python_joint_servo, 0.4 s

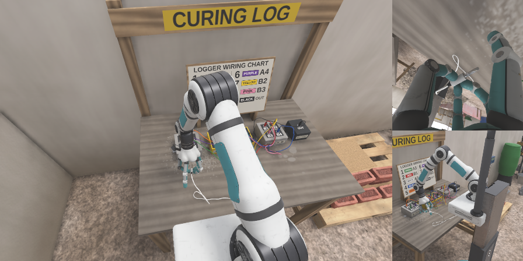R joints -14 51 102 4 54 110, 457 114 126, -44 -5 -90, -13 -98 12, 11, tips 0 -13 131, 89 -29 145, 7 12 131, -8 12 131, -91 -30 145. Torso joints 884. Base. Camera 19 174 976, 63 -12 -76, -18 -98 0
arm.servo_j([-0.243, 0.888, 1.772, 0.070, 0.934, 1.914])
arm.gripper.move(0.011)
arm.move_thumb(0.000, -0.013, 0.131)
arm.move_index(0.089, -0.029, 0.145)
arm.move_middle(0.007, 0.012, 0.131)
arm.move_ring(-0.008, 0.012, 0.131)
arm.move_little(-0.091, -0.030, 0.145)
torso.move(0.884)
base.move(0.000, 0.000, 0.000)

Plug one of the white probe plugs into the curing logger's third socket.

arm.servo_j([-0.284, 1.114, 1.367, 0.109, 1.203, 1.716])
arm.gripper.move(0.000)
arm.move_thumb(0.000, -0.008, 0.128)
arm.move_middle(0.005, 0.007, 0.128)
arm.move_ring(-0.006, 0.008, 0.128)
arm.move_little(-0.090, -0.030, 0.145)
